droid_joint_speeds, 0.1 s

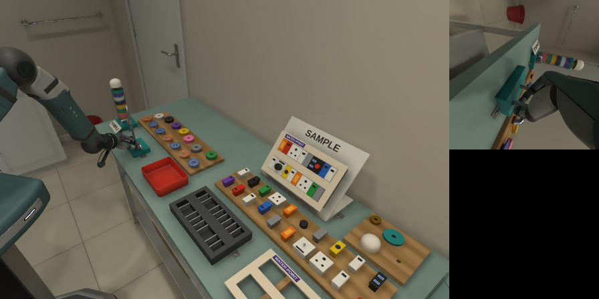R joints -83 52 109 -45 -67, 160 627 47, 62 54 -57, -65 76 0, 4, tips 16 33 124, 16 60 126, 7 44 67. Torso joints 641. Base. Camera 762 -243 718, -19 79 -58, 98 22 -1

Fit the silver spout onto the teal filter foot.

[0.00, 0.03, -0.01, -0.02, 0.00, 1.00, 0.000, 0.000, 0.000, 0.000, 0.000, 0.000, 0.000, 0.000, 0.000, 0.000, 0.000, 0.000, 0.00]
